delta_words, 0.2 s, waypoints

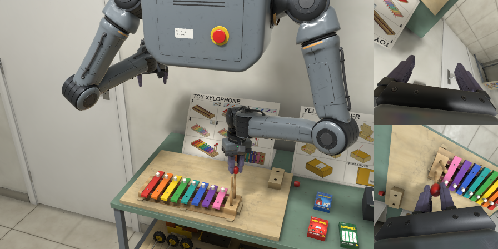R 157 763 1121, -1 100 0, -97 -1 -23, 23. L -159 551 1474, -11 88 46, -97 0 -23, 94. Base. Camera 944, -1 46 89, 100 3 0

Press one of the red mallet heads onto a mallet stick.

R right 1 up 7 near 2 cw 1 close 23 L right 0 B500500500
